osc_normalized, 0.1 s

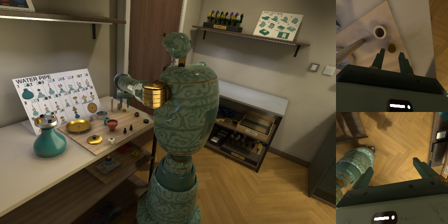R 192 -569 174, 0 0 -100, 0 -100 0, 110. L 556 -70 62, -1 1 -100, -65 -76 0, 39. Base. Camera -384 918 716, 44 -78 -44, -83 -54 13

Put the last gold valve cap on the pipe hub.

[0.000, 0.000, 0.000, 0.000, 0.000, 0.000, -1.00, 0.002, -0.003, -0.022, 0.000, 0.000, 0.000, 0.29, 0.000, 0.000, 0.000]
